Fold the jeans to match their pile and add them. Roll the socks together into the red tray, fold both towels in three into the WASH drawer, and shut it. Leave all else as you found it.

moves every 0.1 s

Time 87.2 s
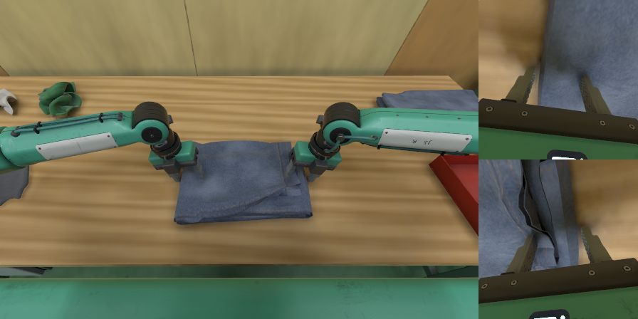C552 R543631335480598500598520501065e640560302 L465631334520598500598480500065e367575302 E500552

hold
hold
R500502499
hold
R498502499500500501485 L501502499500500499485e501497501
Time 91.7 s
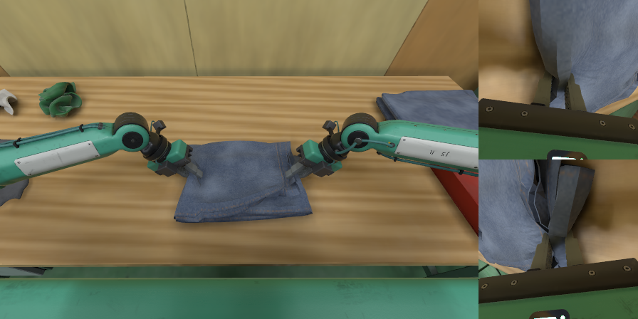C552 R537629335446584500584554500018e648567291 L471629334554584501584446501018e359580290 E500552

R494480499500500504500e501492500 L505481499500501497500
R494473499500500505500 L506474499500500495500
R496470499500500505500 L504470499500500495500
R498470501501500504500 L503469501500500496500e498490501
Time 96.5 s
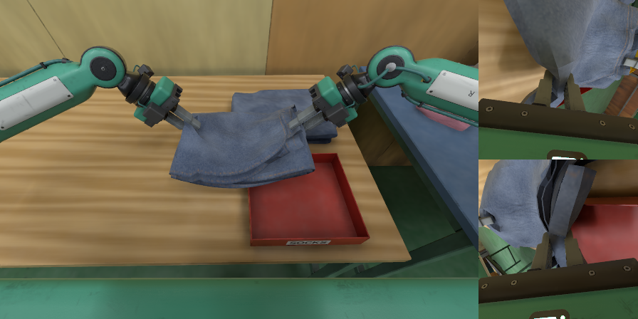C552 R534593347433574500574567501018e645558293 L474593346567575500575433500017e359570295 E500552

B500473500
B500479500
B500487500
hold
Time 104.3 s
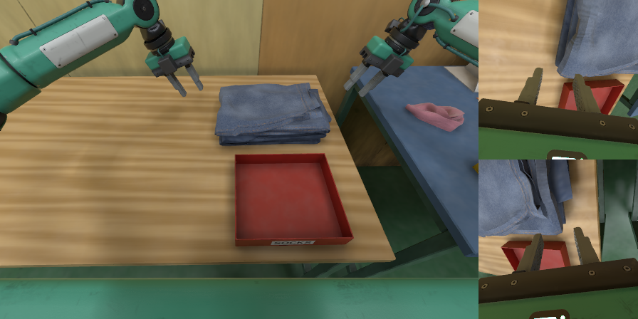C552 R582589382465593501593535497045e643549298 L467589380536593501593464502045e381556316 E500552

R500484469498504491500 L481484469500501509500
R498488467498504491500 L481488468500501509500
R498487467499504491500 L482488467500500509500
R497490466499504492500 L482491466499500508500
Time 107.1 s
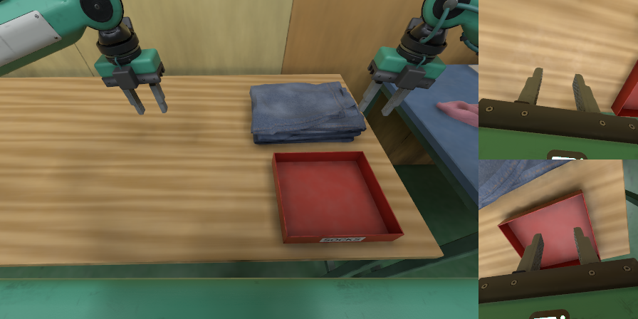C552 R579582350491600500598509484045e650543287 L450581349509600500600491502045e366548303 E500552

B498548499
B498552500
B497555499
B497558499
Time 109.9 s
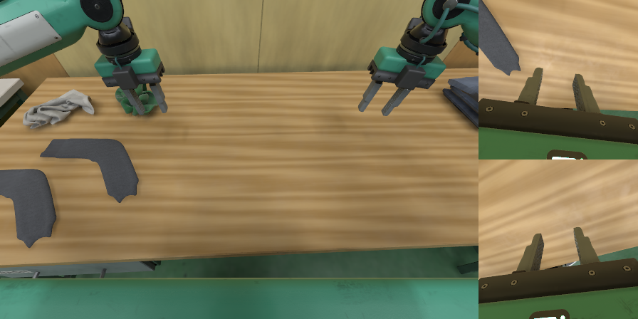C552 R579581350491600500598508484045e650543287 L451582349509600500600491502045e367548303 E500552

B496573499
B496572499
B497570499
B497568499
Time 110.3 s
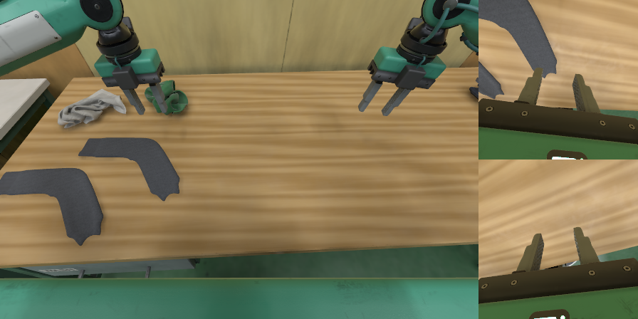C552 R579581350491600500598509484045e650543287 L451581349509600500600491502045e367548303 E500552

B497564499
R501500499 B498562499
B498561499
B497559499
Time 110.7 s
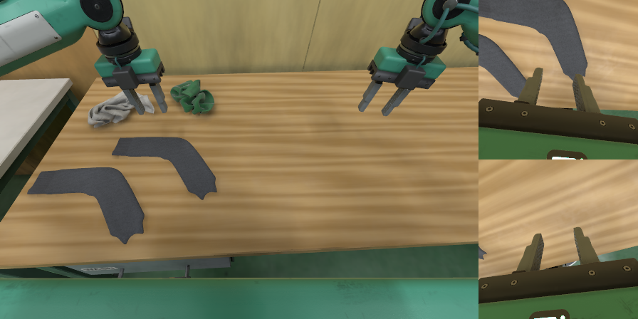C552 R579581350491600500598509484045e647543286 L451581349509600500600491502045e363548303 E500552

B497556499
B498554499
B498550499
B498547499
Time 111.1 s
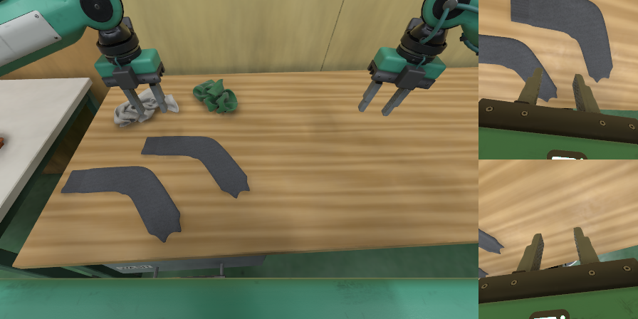C552 R579581350491600500598508484045e651543287 L451581349509600500600491502045e367548303 E500552

B498544499
B498541499
B498538499
B498536499
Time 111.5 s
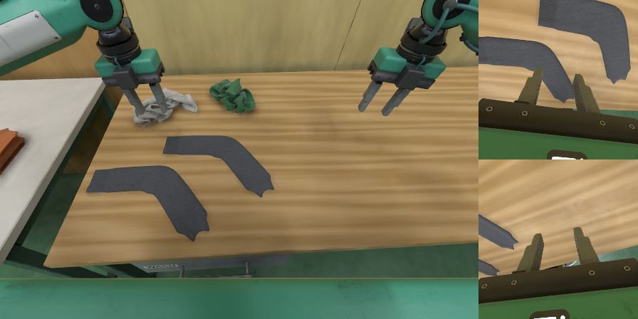C552 R579581350491600500598508484045e650543287 L451581349509600500600491502045e367548303 E500552

B499532500
B499528500
B499525500
B499521499
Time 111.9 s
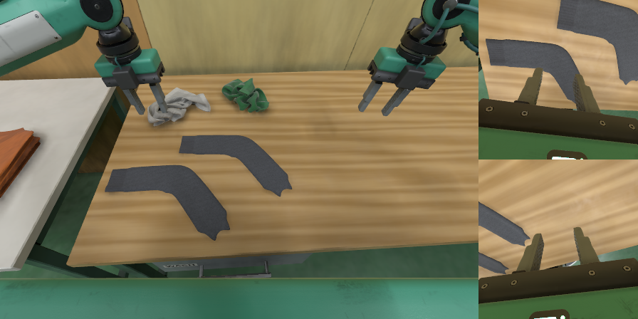C552 R579581350491600500598508484045e650543286 L451582349509600500600491502045e367548303 E500552

B499517499
B499513500
B500510500
B500507500
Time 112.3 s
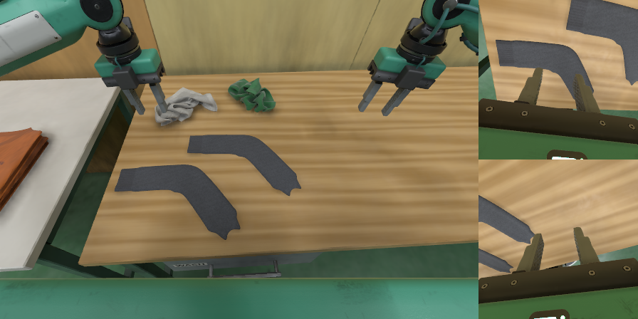C552 R579581350491600500598508484045e650543287 L451581349509600500600491502045e367548303 E500552

hold
hold
hold
hold
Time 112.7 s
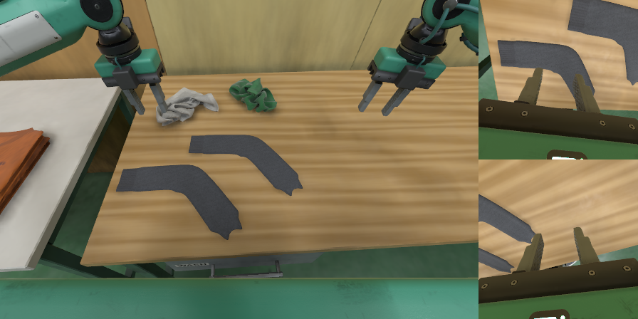C552 R579581350491600500598509484045e650543287 L451581349509600500600491502045e367548303 E500552

hold
hold
R488500494500503500500 L503500505500500500495
R476502488500507500500 L506502511
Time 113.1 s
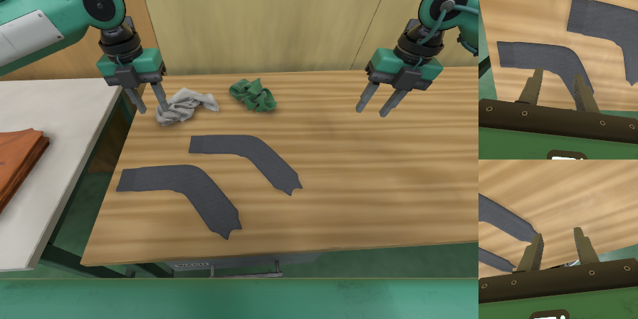C552 R577582350491600500598509482045e650543287 L451581350509600500600491502044e368548304 E500552

R465505484500511499500 L509506517
R459509480500514499500 L511509520500499500500
R456512479500516500500e487496519 L512513521
R457516479501517500500e484495521 L512516521
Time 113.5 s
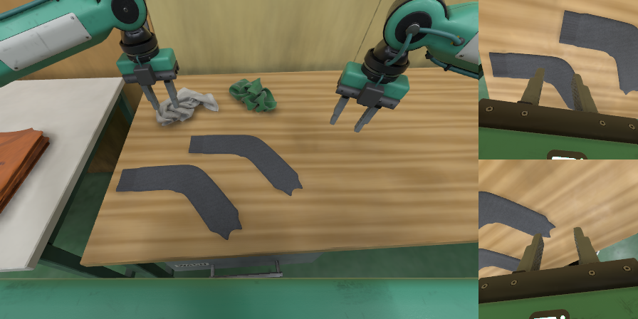C552 R559586341492600502592508461045e645541293 L456586359509600500600491502040e373549310 E500552

R459520481501517500500e482497523 L511520520501499501500
R462523482500517500500 L510524518
R467527484500518500500 L509527516
R472529486500518500500 L507528514
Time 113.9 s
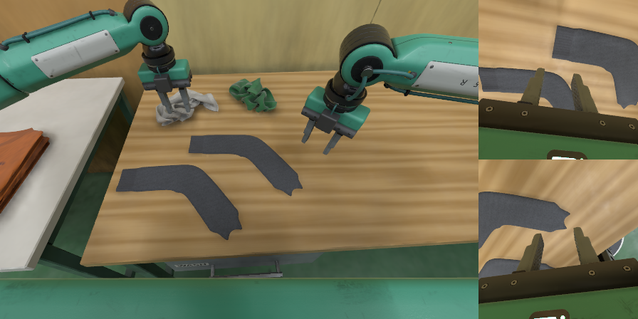C552 R544597334494600504579507439045e638541303 L460597367508600500600492503040e379553314 E500552

R478531488500518500500 L506531510500499501500
R484532491500518500500 L505533507e508513505
R490536494500516499500 L503536504e505514503
R495538497501513500500 L501537502e501517500
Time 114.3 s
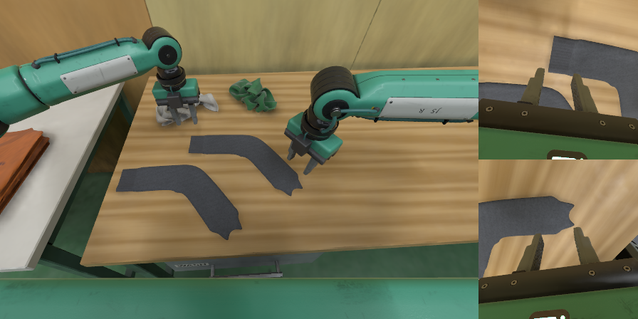C552 R538612331496600505562506422045e632546310 L462612370507600500600493504040e382559316 E500552

R498539498501507500500 L500539500e503519501
R500538498 L500539499e502518500
R500532499500500500500 L500532499
R500524499 L499524498
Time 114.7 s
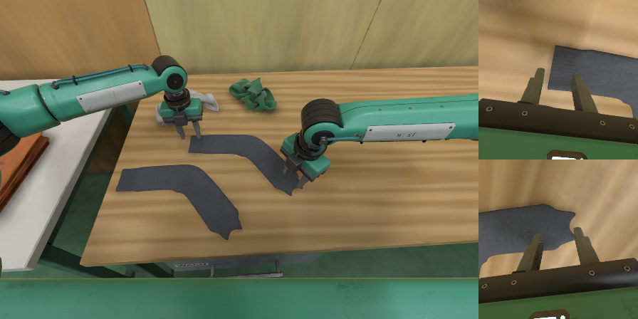C552 R538626330496600505559507420045e631554311 L462626370507600500600493504040e382566316 E500552

R500512499e497505502 L500512498
R500504499e500498501
Re498499501
hold
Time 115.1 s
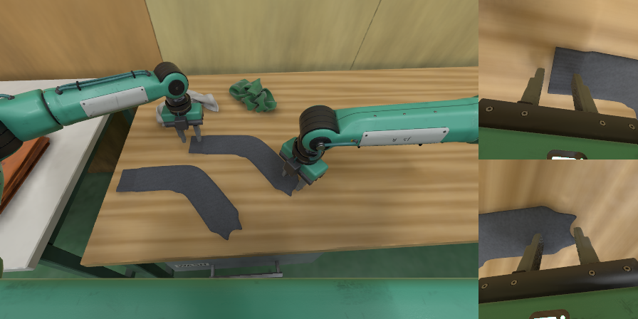C552 R538629330496600506559507420045e630555312 L462629370507600500600493504040e382567316 E500552

hold
hold
hold
R501500499
hold
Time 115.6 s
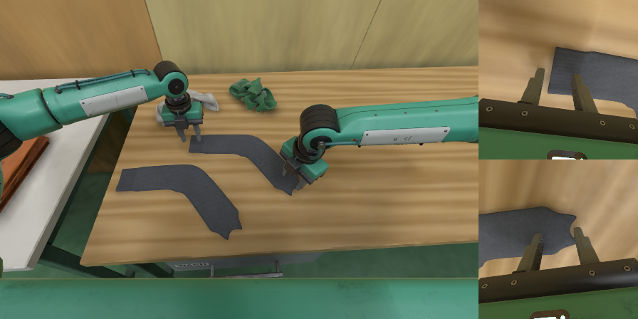C552 R538628330496600506559507420045e630555312 L462628370507600500600493504040e382567316 E500552

hold
hold
R500504499 L500504499
R500508499 L500509499
R500511499 L500511499
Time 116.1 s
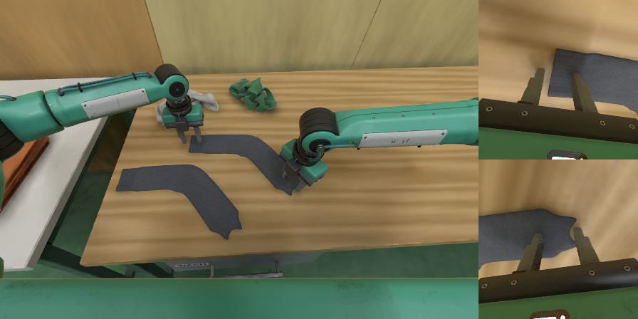C552 R538630330496600506559507420045e630556312 L462630370507600500600493504040e382568316 E500552

R500510499 L500510500
R500506499 L500506499
hold
hold
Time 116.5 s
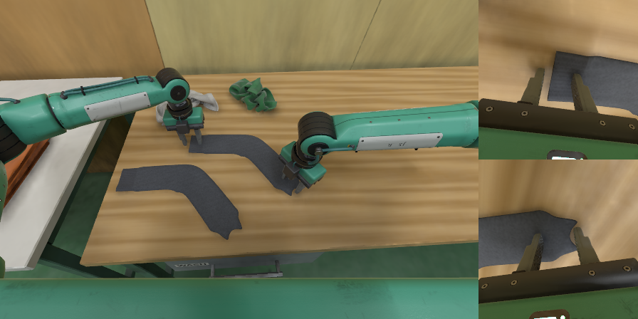C552 R538633331496600506559507420045e630557312 L462633370507600500600493504040e383570316 E500552

R497502504502500501490 L504501499500500498482
R495502507503500502490 L508501499500500497500
R496501506502500502490 L507501499500500497500
L504501500
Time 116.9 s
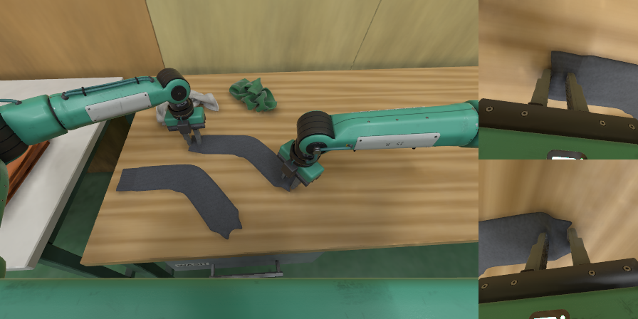C552 R537633333495600508559509420029e630558313 L464633370509600501599490505023e383570316 E500552

hold
R500501500501500501497
hold
hold
hold
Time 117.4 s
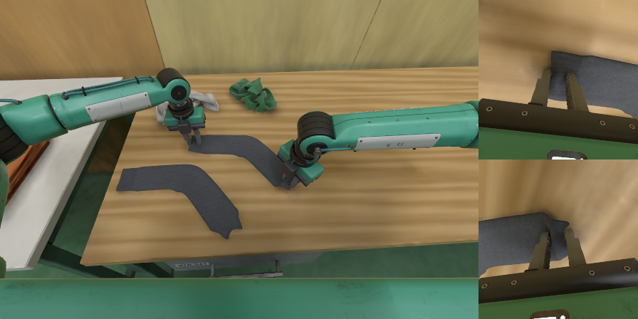C552 R537633333494599509559511420022e630558313 L464633371510600500599490505023e383570317 E500552

R499501501501500501490 L504501500500500497490
R497501503502500502490 L507501500500500496490
R496500504503500502494 L507501499500500496493
R497500505503500502494 L507501499500501496493
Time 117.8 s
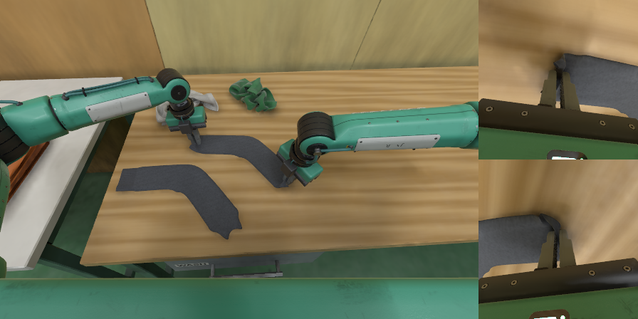C552 R536633334492599511559514420004e630558313 L466633371513599500599487505007e383571316 E500552

hold
R499500501501500501495
hold
R500500499
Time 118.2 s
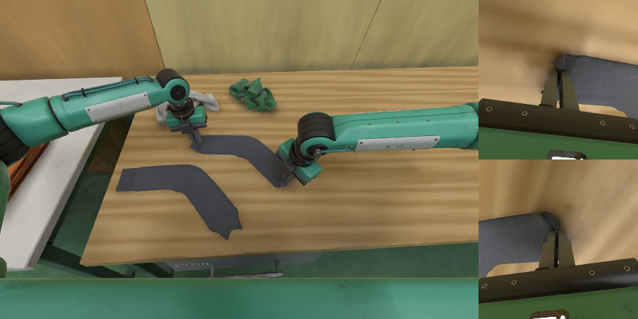C552 R535633335491599513558516420003e630559312 L466633371515599500599485504005e383572316 E500552

R500499499 L501499499
R500492499 L501493499
R500484499 L500484499
R498475498 L498475497501499499500
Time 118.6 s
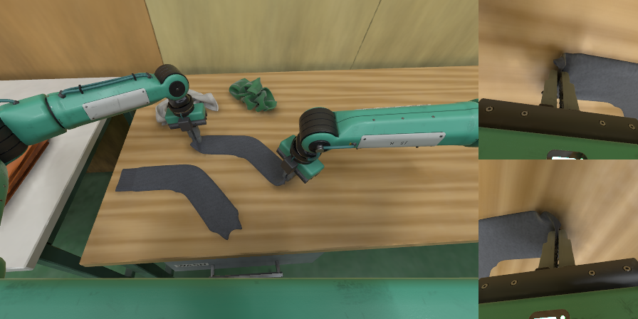C552 R535630334491599513558516420003e630557312 L467630370515599500599485504005e382571316 E500552

R495470496501500500500e498483501 L495470495501499498500e492486496
R490471493502500501500 L490470492500500497500
R486474490 L486473489500500497500
R483476488502499501500 L482477486
